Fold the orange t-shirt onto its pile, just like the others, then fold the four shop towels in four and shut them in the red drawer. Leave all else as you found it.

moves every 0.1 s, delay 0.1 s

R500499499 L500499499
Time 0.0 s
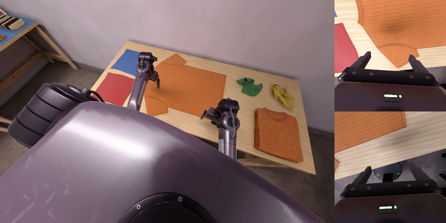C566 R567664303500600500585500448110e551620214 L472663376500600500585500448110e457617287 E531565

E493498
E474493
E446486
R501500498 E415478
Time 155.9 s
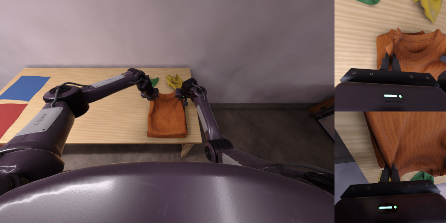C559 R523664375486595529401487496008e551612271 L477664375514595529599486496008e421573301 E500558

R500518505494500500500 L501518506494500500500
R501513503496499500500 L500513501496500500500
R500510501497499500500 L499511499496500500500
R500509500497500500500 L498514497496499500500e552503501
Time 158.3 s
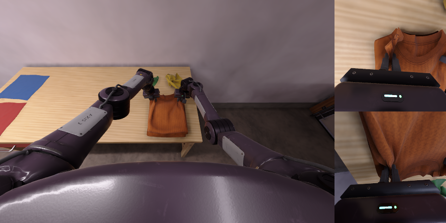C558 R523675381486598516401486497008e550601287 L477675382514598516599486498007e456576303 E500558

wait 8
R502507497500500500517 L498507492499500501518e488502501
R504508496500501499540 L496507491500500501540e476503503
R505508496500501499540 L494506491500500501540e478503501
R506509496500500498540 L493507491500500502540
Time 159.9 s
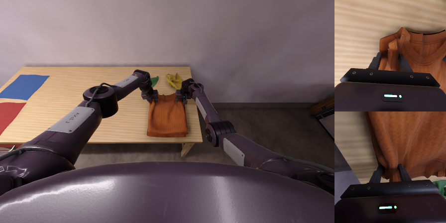C558 R526676380489598517401490498050e552602285 L473676380511598517599489498050e445576304 E500558

R508504497500501495500 L492503495500499505500
R509504497500501494500 L490503495499499505500
R508505497
hold
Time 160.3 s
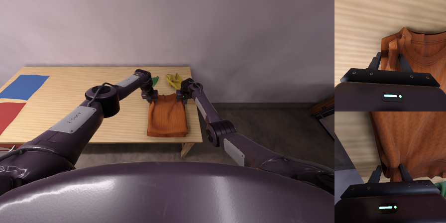C558 R528676380495598518400495499051e552602286 L472676380506598517600494499051e446575304 E500558

L495504496500500503500
hold
hold
R509506496 L490504495
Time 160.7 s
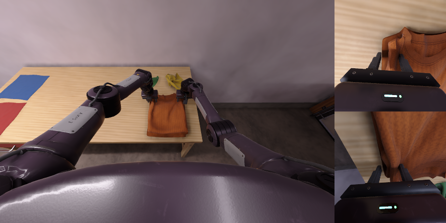C558 R529676381495598518400495499051e552602286 L471676380505598517600495499051e447575304 E500558

R513506496499501497500 L485504494
R515506496 L482504494500499503500
R516506495499500497500 L482505495499499504500
R517507495499500496500 L481505495
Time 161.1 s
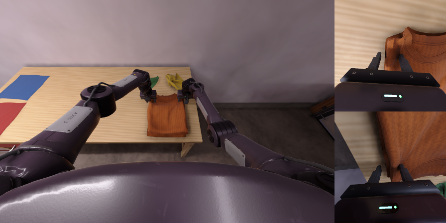C558 R531676380496598518400496500051e553603285 L469676380505598517600495499051e442575304 E500558

R518507495 L480505494
R518508495 L479506495500499504500
R518508495499501496500 L479506495500499505500
R520507495 L479505495
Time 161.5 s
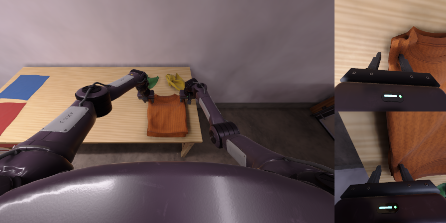C558 R535676380496598518400496499052e555604285 L465676379504598517600496499052e438575304 E500558

R520504494 L480502495
R519494492500501497500 L484491493500500504500
R517481490501501497500 L487477490502500503500
R513470489502500498500 L490467489e465482497
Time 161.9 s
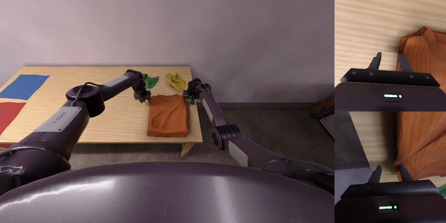C559 R542674378498598518400498501050e559606281 L458675377501599517600499500050e431574303 E500558

R510469489 L491468489502500501500e475482497
R506481492501500499500 L494481493
L498494498
R501501500 L500501500500500500500
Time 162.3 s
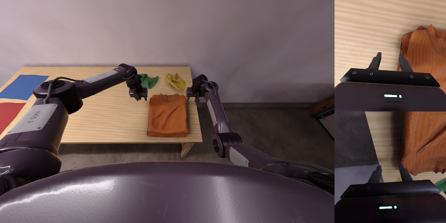C558 R546663375500598520400500501050e560610276 L454663374499598520600501500050e417567302 E500558

hold
L500499498
hold
hold
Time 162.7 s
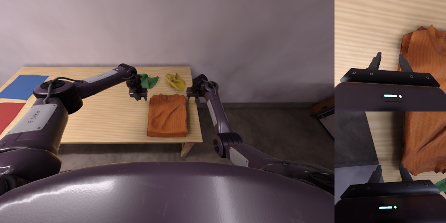C559 R546664374501598520400500501050e560610275 L454663374499598520600501500050e417567301 E500558

hold
L500500499
L500501499
hold
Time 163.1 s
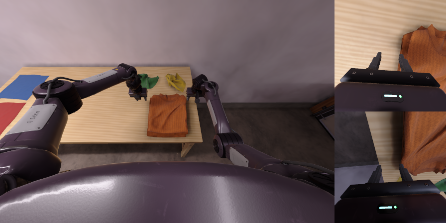C559 R546663374501598520400500501050e560610275 L454663374499598520600501500050e417567301 E500558

hold
hold
Le505505501
L501499499e505516497
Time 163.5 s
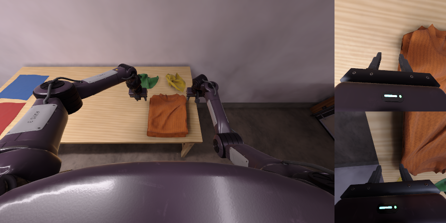C559 R546663374501598520400500501050e560610275 L453663374499598520600501500050e417567301 E500558

Le504521494
Le504522493
Le505521493
Le507521493
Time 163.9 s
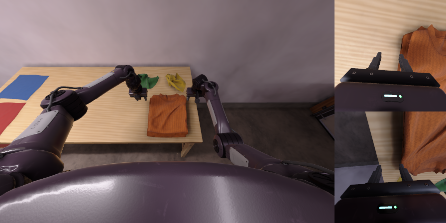C559 R546664374501598520400500501050e560610275 L454663374499598520600501500050e416575298 E500558

Le508520493
Le509519493
Le511519493
Le511519492
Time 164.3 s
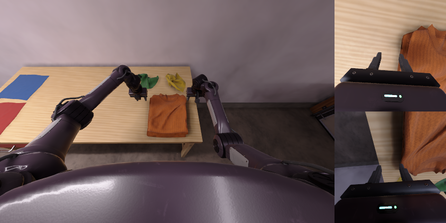C559 R546663374501598520400500501050e560610275 L454663374499598520600501500050e418584295 E500558

Le512518492
Le513517492
Le514517492
Le514517491
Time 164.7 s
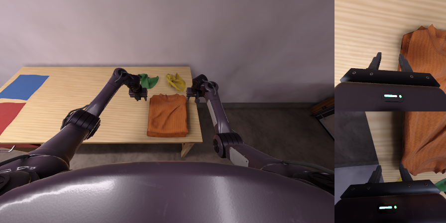C559 R546664374501598520400500501050e560610275 L454663374499598520600501500050e422593290 E500558

Le515516491
Le515515490
Le515514490
Le515513490
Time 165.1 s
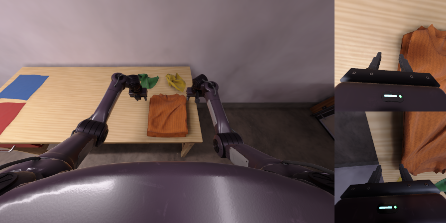C559 R546663374501598520400500501050e560610275 L454663374500598520600500500050e428601285 E500558

L500499499e514512490
Le513510490
Le512509491
Le511507492
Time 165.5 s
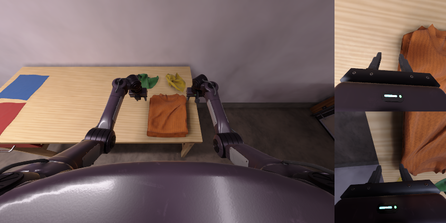C559 R546664374500598520400500501050e560610275 L453663374500598520600500500050e435607280 E500558

Le509505494
hold
hold
hold
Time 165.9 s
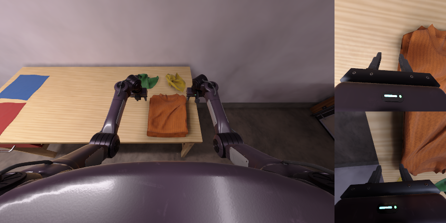C559 R546664375500598520400500501050e560610276 L453663374499598520600501500050e438610276 E500558

B502501500
B507505500
B513510500
B519514500
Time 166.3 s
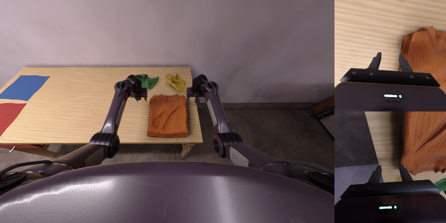C558 R546663375500598520400500501050e559610276 L453663375499598520600501500050e438610277 E500558

B526518501
B532522501
B536526501
B539528501
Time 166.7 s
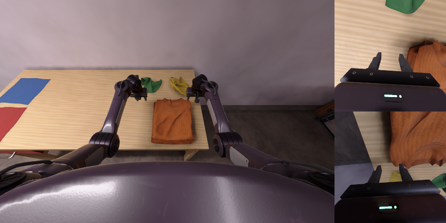C558 R546664375500598520400500501050e561610274 L453663375499598520600501500050e439610275 E500558

B542530501
B545532501
B546533501
B546533501
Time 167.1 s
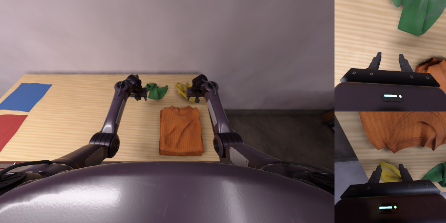C558 R546664375500598520400500501050e561610273 L453663374499598520600501500050e440610274 E500558

B546533501
B545532501
B542530501
B539527501
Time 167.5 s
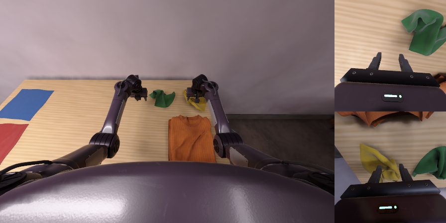C559 R546664374501598520400500501050e562610273 L454664374499598520600501500050e440610273 E500558

B534524501
B529521501
B524517500
B519513500
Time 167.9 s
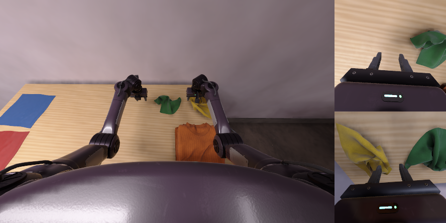C559 R546664374501598520400501501050e561610273 L454664374499598520600501500050e440610274 E500558

B512509500
hold
hold
hold
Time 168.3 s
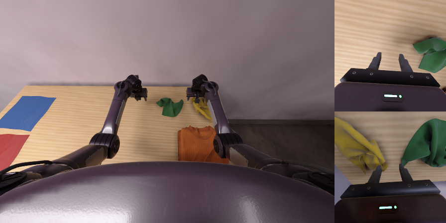C559 R547664374501598520400501501050e560610274 L454664373500598520600500500050e439610275 E500558

hold
hold
hold
L499500499
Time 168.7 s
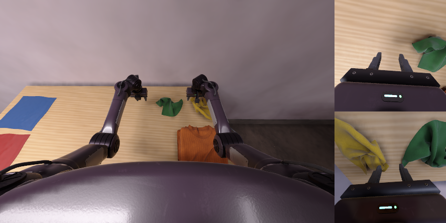C558 R546664375500598520400500501050e560610276 L453663374499598520600501500050e438610276 E500558

hold
hold
hold
hold
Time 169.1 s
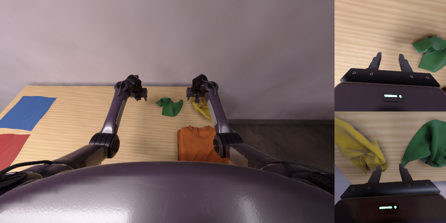C559 R546664375501598520400500501050e560610276 L453663374499598520600501500050e438610276 E500558

R500499499 L500499499
R500498499e499504504 L500498499e502504504
Re497510504 Le503510504
Re496513504 Le505513504
Re496513504 Le505513504
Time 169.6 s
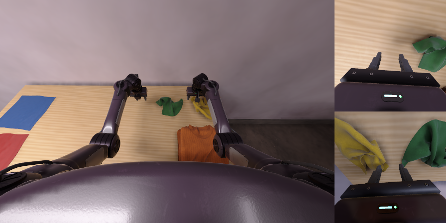C559 R546661374500598520400500501050e559610276 L453661374499598520600501500050e439610276 E500558

Re495514505 Le505514505
Re496513505 Le505513505
Re496511505 L500499499e504511505
R500499499 L500500499e502507504
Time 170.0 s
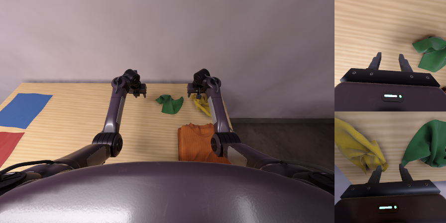C559 R546654374500598520400500501050e557609276 L453653374499598520600501500050e442610277 E500558

hold
hold
hold
hold
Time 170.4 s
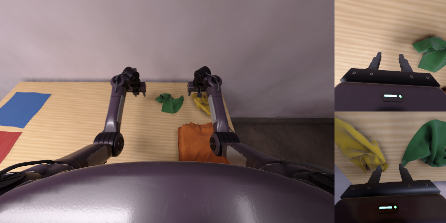C559 R546651375500598520400500501050e556609276 L453651374499598520600501500050e443609277 E500558

R496500502501507502490 L512500494499507501490
R492500504502514504500 L525499490499514502500
R490499505503517504500 L531499489499517503500
R491499505503517504500 L530499489499518503500
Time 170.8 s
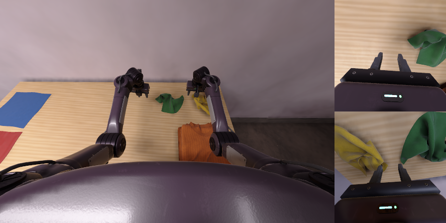C559 R544651376500598522401497514040e556609276 L460651372500598519599503486040e445610276 E500558

R491499505503516505500 L529499489498517503500
R490499505502516505500 L529499489498517503500
R490499505502516504500 L529499489499517503500
R491499505503517504500 L529500489499517502500
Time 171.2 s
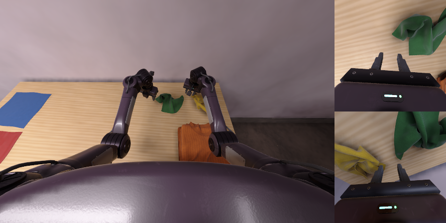C559 R539651379499597525408489538040e555609277 L473651367500599517592507461040e449610276 E500558

R491499505503517504500 L529500489498517502500
R490499505503516504500 L529499489498517503500
R490499505503516505500 L529499489499517503500
R491499504502515504500 L527499489499516502500
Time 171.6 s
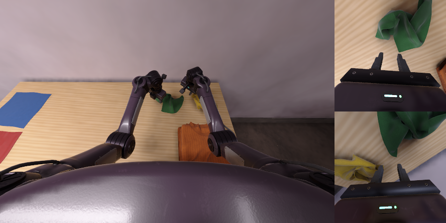C559 R535651382500596529422482560040e554609277 L486651363500599515578509438040e454609276 E500558

R495499502501509502500 L516499493499510501500
R498499500501503501500 L505499497
hold
R499499498500500500500
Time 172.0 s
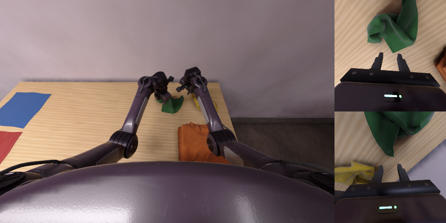C559 R534651383500595531430478568040e553608278 L492651361500599514570510429040e457608277 E500558

hold
hold
R498506500498493498510 L501506498498502500500
R495513501496487496500 L502513498497504500500
R494515502496484495500 L502515498496505501500
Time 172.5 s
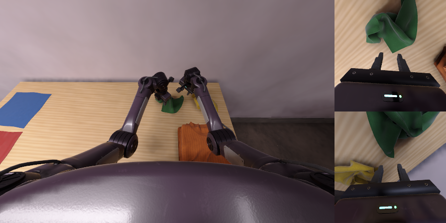C558 R533652383500595530427480565040e553608279 L492652361500599513569509428040e457608277 E500558

R494514502496484495500 L502515498496506501500
R494513501496485495500 L503515497497506500500
R494513500496484495500 L502514497497505500500
R494514500496484495500 L503514497496505500500
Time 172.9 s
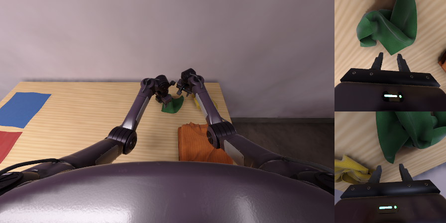C559 R530660384501597523411491545050e552603283 L494660360500600506562505422040e456606280 E500558

R494514501497485496500e494484516 L503514498496505500500
R495514501497487497500e493484515 L502514497497505500500
R497513500497490497500 L501514498498504500500
R499512499499494498500 L501514498
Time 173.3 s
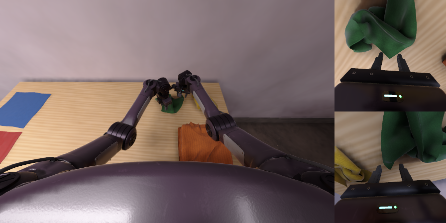C559 R528667385503598517403499525050e551597289 L495667359500600501556501417040e456603283 E500558

R500512498 L500513498
R500513497 L499513498
R499512498 L499512498500500500500
R500506498 L499507499
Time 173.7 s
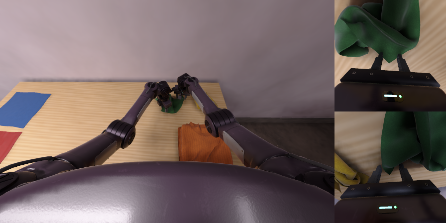C559 R528673386503598517402500521050e549594292 L495673359500600500555500417040e455602285 E500558

L500501499
hold
hold
R501500498500500500493 L500501498500500500493
hold
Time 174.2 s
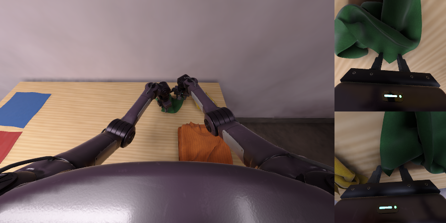C558 R528674386504598517402500521050e549593293 L495674360500600500555500416040e455601286 E500558

hold
L500501498500500500504
hold
hold
R500499498500500500492 L500501498500500500494
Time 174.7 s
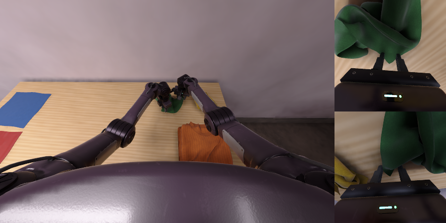C558 R528674386504598517402500521043e549593293 L495674360500600500555500416033e455601286 E500558

hold
hold
L500501498500499500504
L500501498500499500510
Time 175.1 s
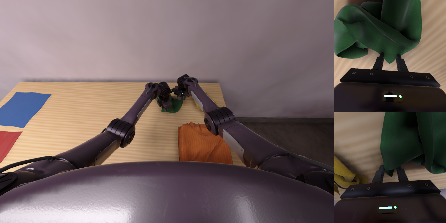C558 R528674386504599517402500521035e549592293 L495674360500600500555500416034e455601286 E500558

hold
R500500498500500500492 L500501497500500500490
L500501497499500500490
R500500497 L500501498499500500490
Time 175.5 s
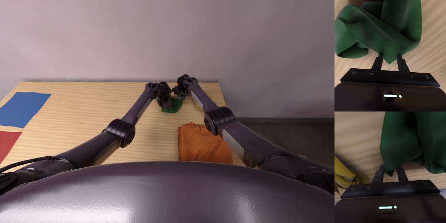C558 R528674386504599517402500521035e549592294 L495674360500600500555501417039e455601285 E500558

L500501498500500500490
hold
L499501498500500500493
hold
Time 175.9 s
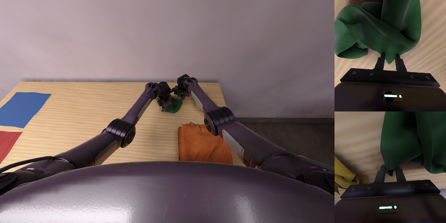C558 R528674386504599517402500521027e549593293 L495674360500600500555500417028e455601286 E500558

hold
R500500497500500500493 L500501498500500500495
hold
hold
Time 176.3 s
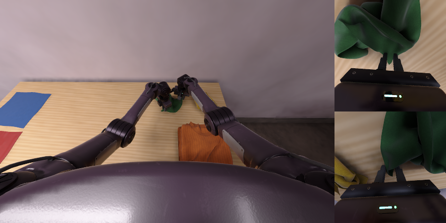C558 R528674386504599517402500521027e549593293 L495674360500600500555500416017e455601286 E500558

hold
hold
hold
R500500497500500500492 L500501498500500500494
hold
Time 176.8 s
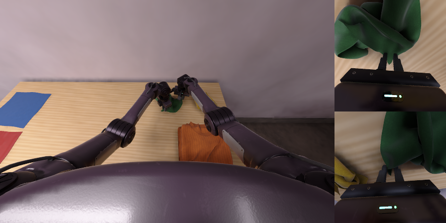C558 R528674386504599517402500521020e549593293 L495674360500600500555500416017e455601286 E500558

L500501498500500500494
hold
hold
hold
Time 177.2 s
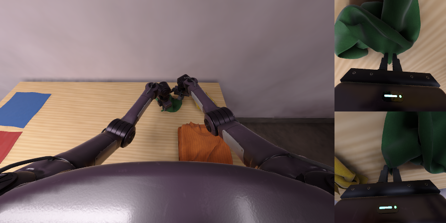C558 R528674386504598517402500521013e549593293 L495674360500600500555500416011e455601286 E500558

R500500497500500500495 L500501498500500500494
L500501498500500500494
hold
hold
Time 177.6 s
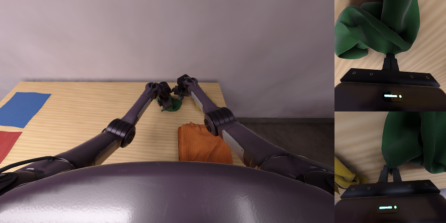C558 R528674386504598517402500521012e549593293 L495674360499600500555501416001e455601286 E500558

R501500497500500500503
hold
hold
hold
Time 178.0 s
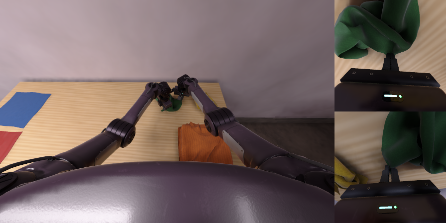C558 R528674386504598517402500521006e549593293 L495674360500600500555501416001e455601286 E500558

hold
R500500497500500500497
hold
hold
R501500497500500500509
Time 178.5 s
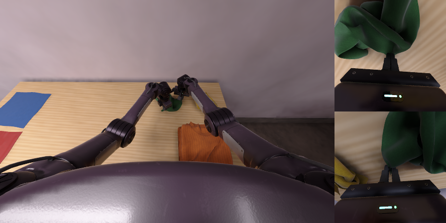C558 R528674386504598517402500521007e549593293 L495674360500600500555501416001e455601286 E500558

R500500497
hold
hold
hold
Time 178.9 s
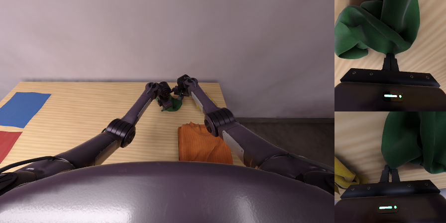C558 R528674386504598517402500521007e549594293 L495674360500600500555501416000e455601286 E500558

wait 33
R500500497500500500495
hold
hold
hold
hold
hold
hold
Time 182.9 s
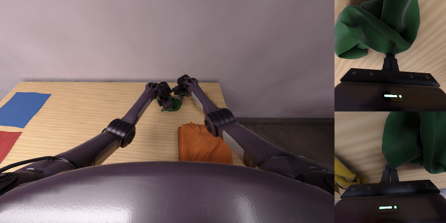C558 R528674386504598517402500521003e549594293 L495674360499600500555501416000e455601286 E500558

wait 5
L500497498499500499540
L500494498500500500540
L502493500500499500540
L503494500500500500540
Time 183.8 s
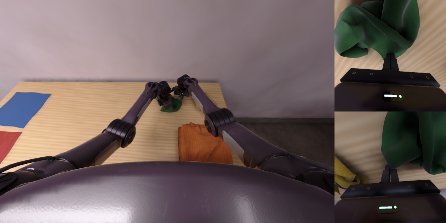C559 R528674385504598517402500521003e549594292 L496673360500600500555500416000e455601285 E500558

L505495502500500500540
L505498503500500500540
L505501502500500500528
L503503500
